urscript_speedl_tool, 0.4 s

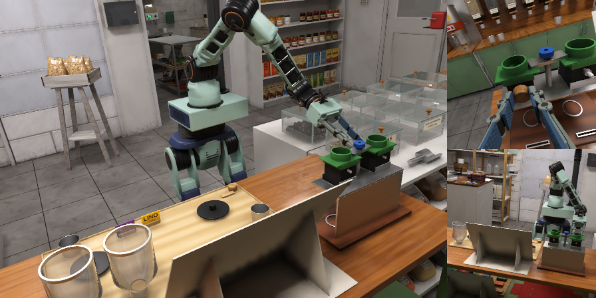R 371 442 971, 44 42 -79, -87 -1 -49, 30. Base. Camera 647, -3 41 91, 100 8 0

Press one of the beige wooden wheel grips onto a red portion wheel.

speedl(in_tool([0.003, -0.001, 0.007, 0.00, 0.00, 0.00]), a=5)
rq_move(175)
set_base([0.000, 0.000, 0.000])
